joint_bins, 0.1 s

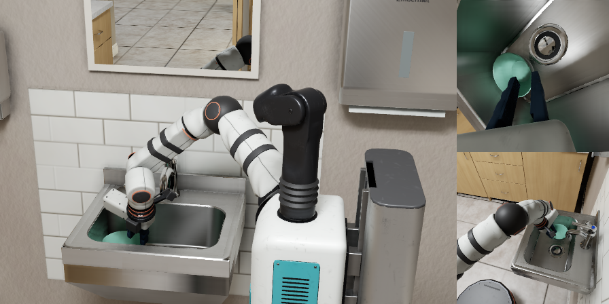R joints -46 136 84 -74 44 131, 439 -426 81, 11 -41 -91, -91 33 -26, 28. Torso joints 674. Camera 41 1059 967, 11 -91 -39, -99 -13 1

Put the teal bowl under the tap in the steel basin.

121 130 124 131 123 127 74 128
